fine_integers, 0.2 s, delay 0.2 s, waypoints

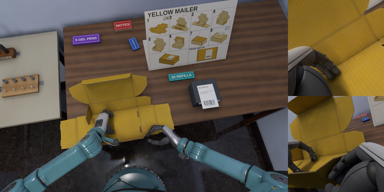R 330 -143 823, -1 91 -42, 100 1 0, 10, tips 16 37 122, 21 60 123, 4 64 124. L 427 19 798, 3 -26 -96, -100 1 -3, 60, tips 16 -10 124, 21 -86 126, 4 -85 124. Base. Camera 209 -88 1736, 33 -7 -94, -17 -99 1
32953,-14284,82322,-15160,-15264,-9649,978,1616,3690,12165,2077,5969,12346,406,6366,12391,42749,1922,79848,20782,-21044,3127,6003,1625,-1044,12428,2123,-8585,12568,426,-8508,12398,0,0,0

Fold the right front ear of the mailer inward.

35589,-7229,82322,-15330,-15395,-9515,2880,1556,2556,12438,2156,7093,12590,396,6888,12543,42410,2108,78464,20790,-21052,3029,6400,1532,-726,12494,2115,-8517,12567,428,-8631,12512,36,48,-1
